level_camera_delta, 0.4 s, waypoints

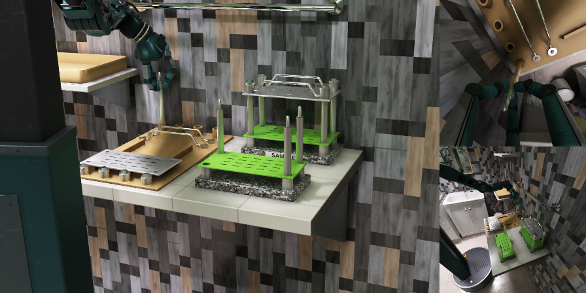R -188 379 1694, 11 97 23, -99 13 -6, 9, tips 0 -15 150, 10 6 148, -10 6 148. Base. Camera 525, -1 32 95, 100 3 0

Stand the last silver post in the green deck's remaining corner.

R487456449500500500528t500534474i464479463m536478461 B500500500
